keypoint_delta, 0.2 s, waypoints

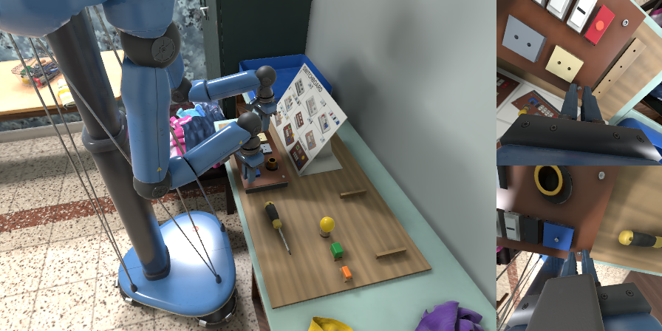R 4 800 771, 0 100 0, 61 0 -79, 13. L 63 800 1059, 0 100 0, -58 0 82, 12. Base. Camera 1681, 0 69 72, 100 0 0

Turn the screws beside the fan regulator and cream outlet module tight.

R500500500490501488510501512 L500500500490501488510501512 B500500500
